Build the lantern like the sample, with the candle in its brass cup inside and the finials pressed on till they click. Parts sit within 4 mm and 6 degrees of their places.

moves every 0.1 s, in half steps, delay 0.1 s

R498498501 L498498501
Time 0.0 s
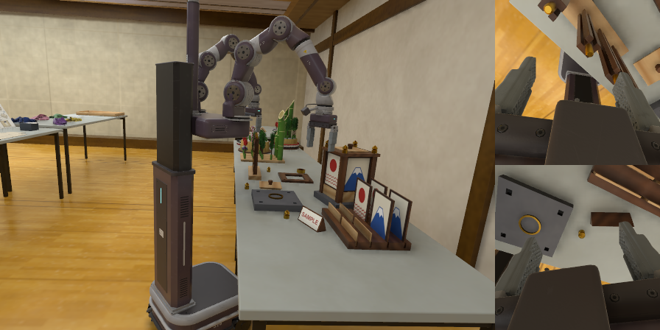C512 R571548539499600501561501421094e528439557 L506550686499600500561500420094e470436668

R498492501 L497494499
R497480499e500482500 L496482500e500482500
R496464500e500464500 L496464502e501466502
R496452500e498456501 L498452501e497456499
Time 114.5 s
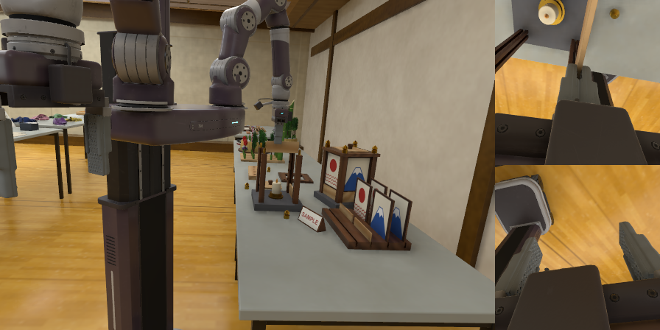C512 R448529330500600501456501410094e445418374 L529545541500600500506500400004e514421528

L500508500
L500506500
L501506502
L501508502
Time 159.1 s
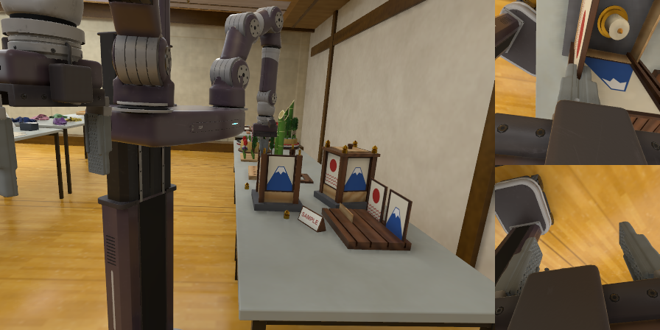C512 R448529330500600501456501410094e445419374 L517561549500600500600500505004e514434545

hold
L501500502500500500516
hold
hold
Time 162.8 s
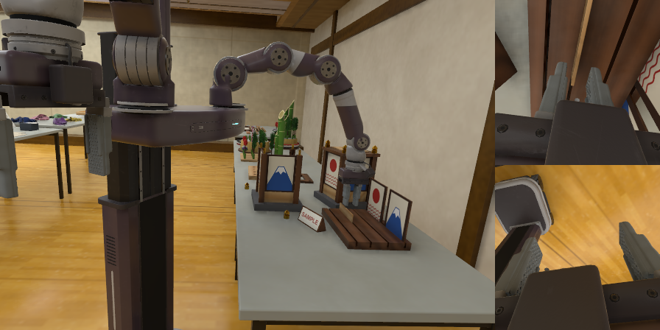C512 R448529329500600501456501410094e445419374 L597594512500600500600500505026e560477509

L496538511
L498530505
L499518503
hold
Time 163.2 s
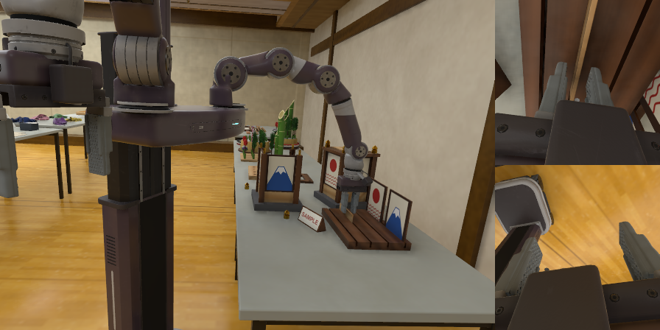C512 R448529330500600501456501410094e445419374 L596602513500600500600501505026e561485510

hold
L498498501502500499474
hold
hold
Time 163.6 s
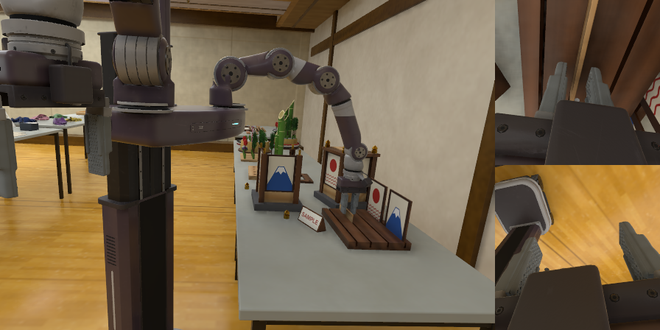C512 R448529329500600501456501410094e445419374 L597603513500600500600500505026e561485510

hold
hold
hold
hold
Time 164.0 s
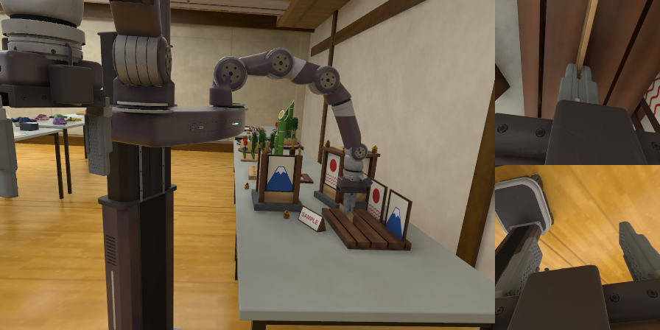C512 R448529329500600501456501410094e445419374 L597603513500600500600500505004e561485510

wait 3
L498498501
hold
hold
L498478501
L496454502
L495430503498502501500
L488414508499504503500
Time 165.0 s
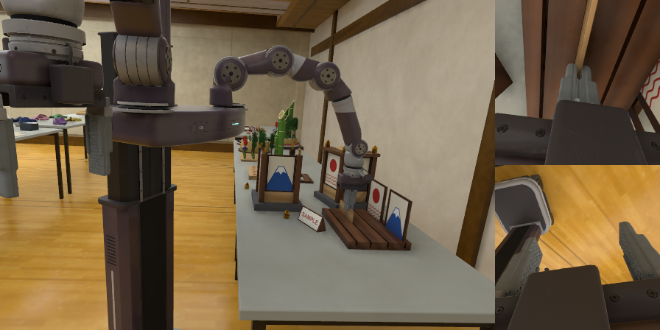C512 R448529330500600501456501410094e445419374 L597598514501600500600499505004e560480510

L474406521501514502500
L459402535501524502500
L448406544501530502500
L442412550499534503500
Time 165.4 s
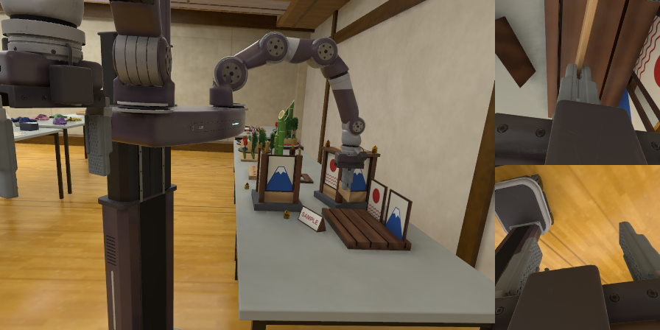C512 R448529329500600501456501410094e445419374 L592578518501600500600499495004e555461513

L438414551499536503500
L440412550501536502500
L440412550502536504500
L438414551502536504500
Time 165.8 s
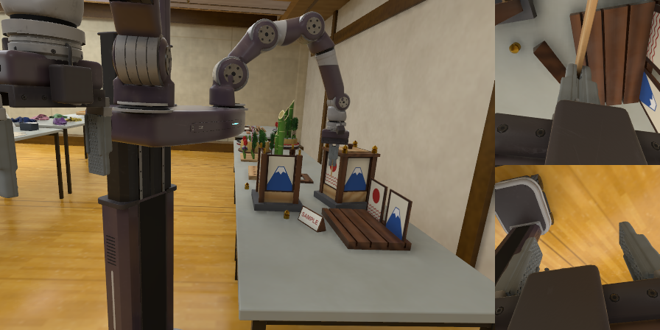C512 R448529330500600501456501410094e445419374 L579559528501600500595499469004e544442519

L439414553501536502500
L437418554501538502500
L427436561501544502500
L418458570502548504500
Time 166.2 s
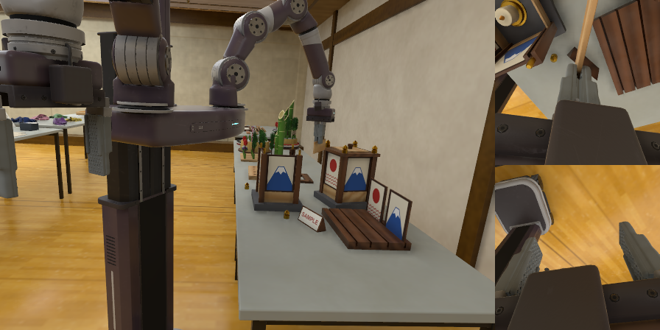C512 R448529329500600501456501410094e445419374 L566540539501600500583499444004e528427523

L413482574502552504500
L412500577502554504500
L411506579501554502500
L410508578501554502500
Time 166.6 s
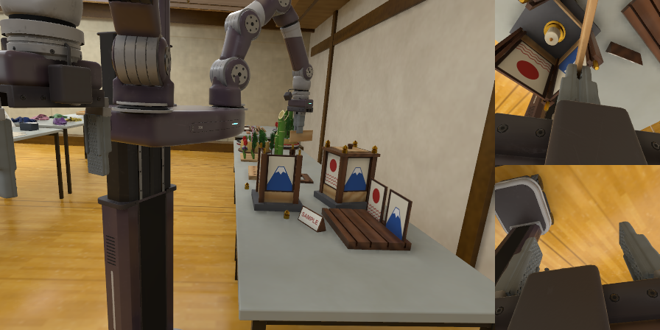C512 R448529330500600501456501410094e445419374 L548535554501600499555499417004e516422529

L410508576504554503500
L416508570504550503500
L432506557502540504500
L453506540501530502500
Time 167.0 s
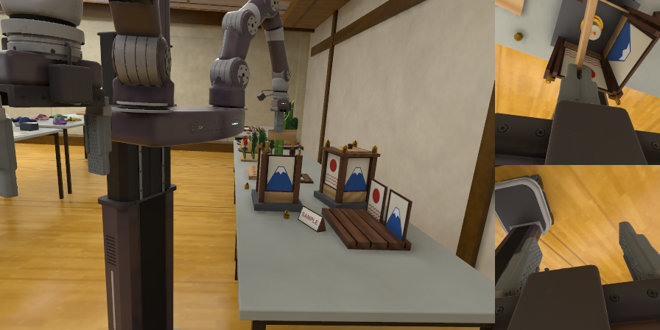C512 R448529330500600501456501410094e445419374 L530537570501600499519499402004e507422538

L475504523503516501500
hold
hold
hold
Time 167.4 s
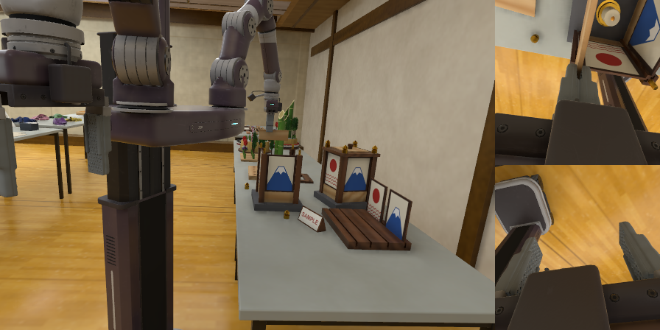C512 R447529330500600501456501410094e445419374 L523538576500600500506500400004e504423541

hold
L513500499500502500500
L526502499
L523508498500502500500
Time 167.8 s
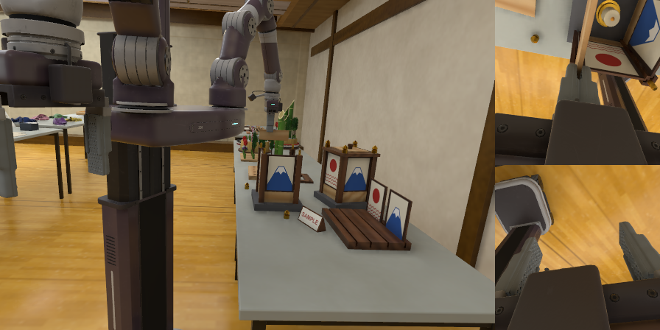C512 R447529330500600501456501410094e445419374 L524538576500600500505500400004e505423541

L513514499
L504510500
hold
hold
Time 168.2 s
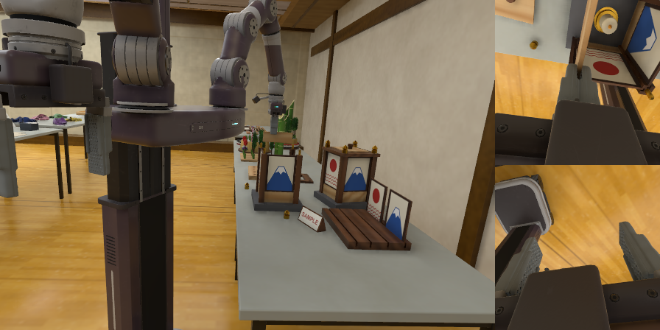C512 R448529330500600501456501410094e445419374 L528540575500600500504500400004e508425542

hold
L500502500
L500506500
L500510500
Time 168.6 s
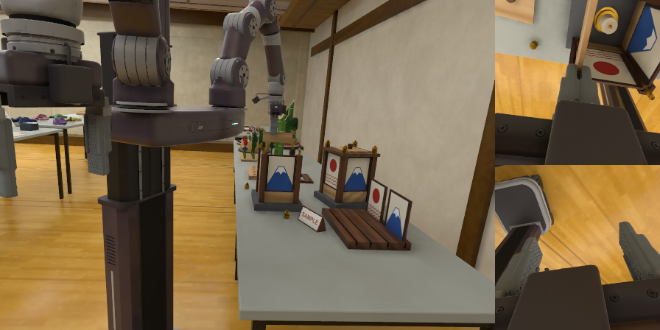C512 R448529330500600501456501410094e445419374 L528541575500600500504500400004e508425542

L500510500
L500508500
L500508500
L500510500
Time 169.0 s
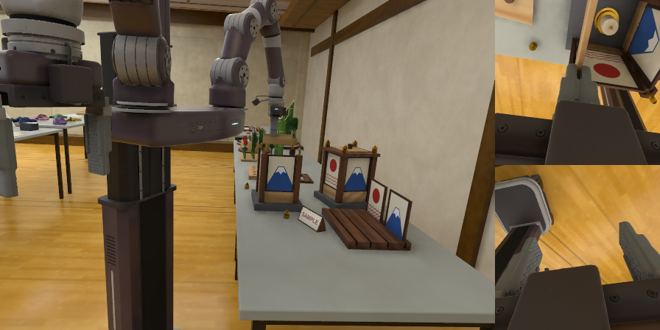C512 R448529330500600501456501410094e445419374 L528543576500600500504500400004e508426544

L500510500
L500508500
L498508501
L498508501
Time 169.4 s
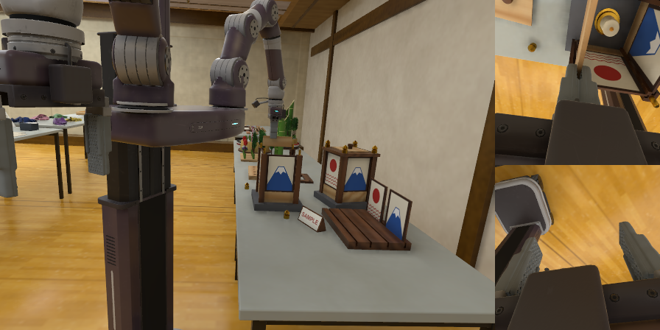C512 R448529330500600501456501410094e445419374 L528545576500600500504500400004e509428545

L500508500
L500506500
L500506500
L500508500
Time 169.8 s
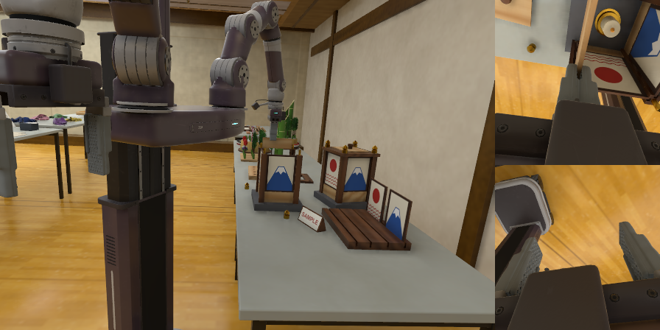C512 R448529330500600501456501410094e445419374 L528547576500600500504500400004e510429546

L500508500
hold
hold
hold
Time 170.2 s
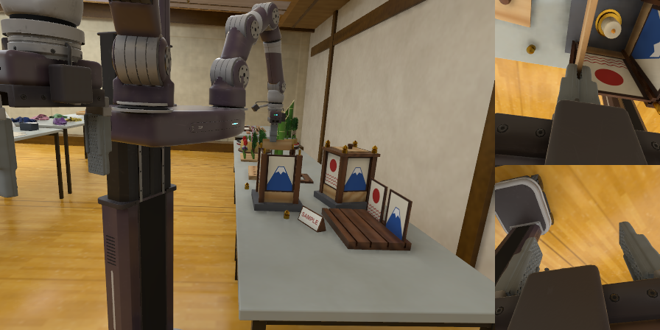C512 R448529330500600501456501410094e445419374 L528549576500600500504500400004e510430547

hold
L500522500
L500548500
L500562500
L501568502
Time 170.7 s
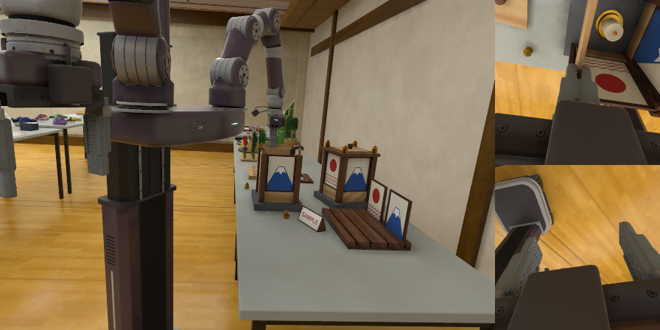C512 R447529330500600501456501410094e445419374 L528556575500600500504500400004e512434549

L500570500e522552538
L500568500
L500570500
L500568500
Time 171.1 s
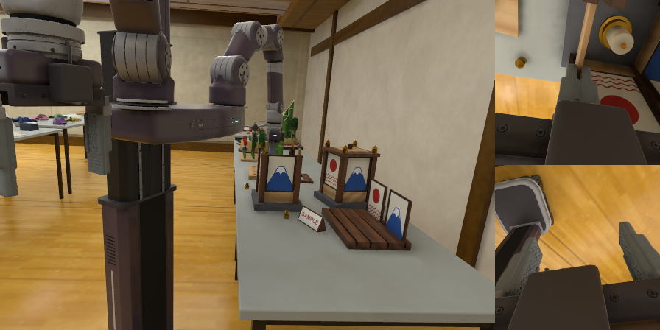C512 R448529330500600501456501410094e445418373 L528571576500600500504500400004e517446557

L500562500
L500552500
L499532498
hold
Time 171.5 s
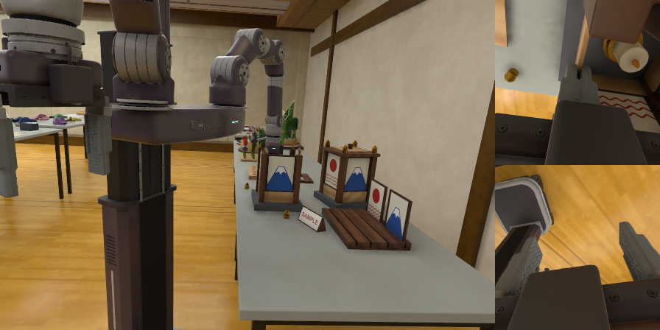C512 R448529330500600501456501410094e445418373 L528585576500600500504500400004e520458562

hold
hold
hold
hold
L500502500
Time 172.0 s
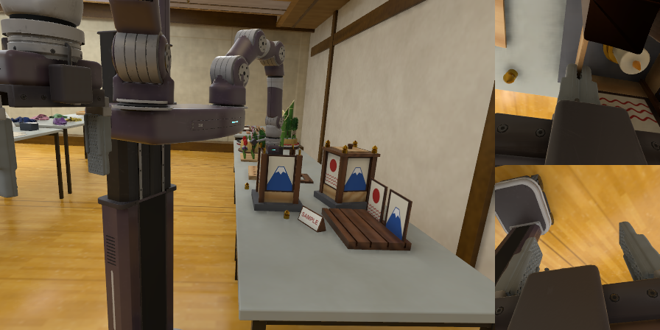C512 R448529330500600501456501410094e445418373 L528585575500600500504500400004e520459562

L500504500
L498508501
L498508501
L499508498
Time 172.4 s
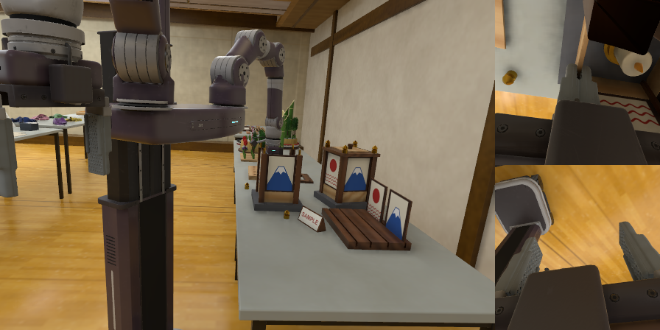C512 R448529330500600501456501410094e445418373 L528586576500600500504500400004e520460563

L499508498
L500510500
L500508500
L500508500
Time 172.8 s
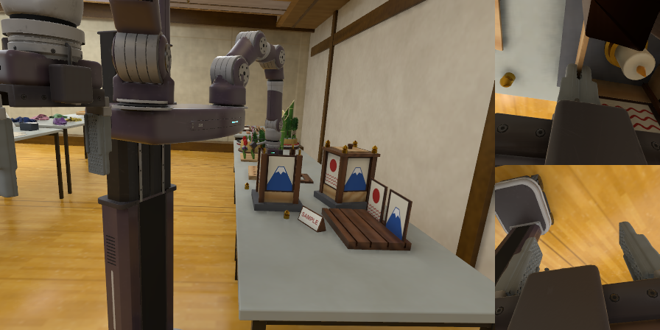C512 R448529330500600501456501410094e445418373 L528589575500600500504500400004e520463563

L500508500
L500508500
L500508500
L500506500
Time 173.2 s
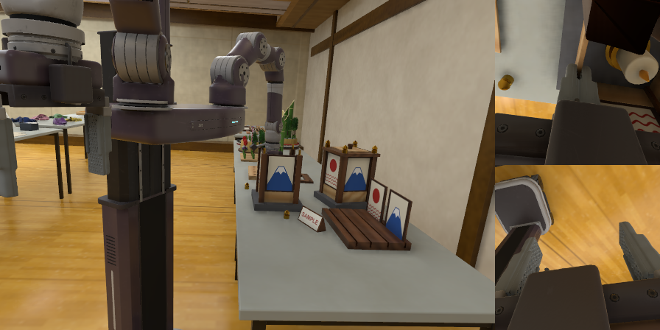C512 R448529330500600501456501410094e445418373 L528591576500600500504500400004e521464563

hold
hold
hold
L500500500500500500514
hold
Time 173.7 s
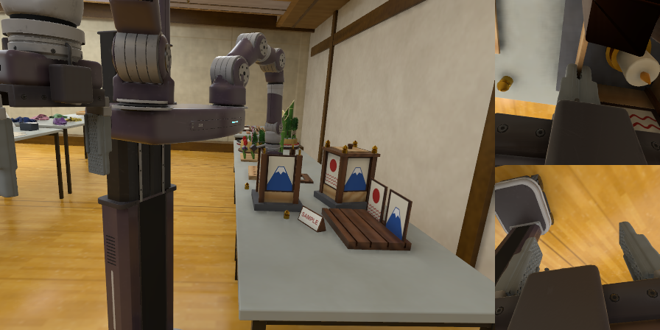C512 R448529330500600501456501410094e445418373 L528591576500600500504500400004e521465564

hold
hold
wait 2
L497470499
L499438498
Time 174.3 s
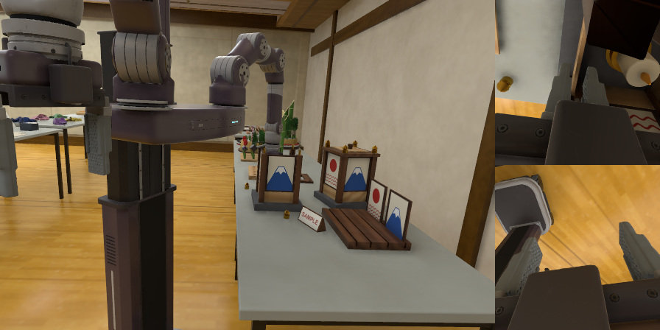C512 R448529330500600501456501410094e445418373 L528591576500600500504500400018e521466564

L499408498
L499386498
L499376498498502501500
L505380491498506501500
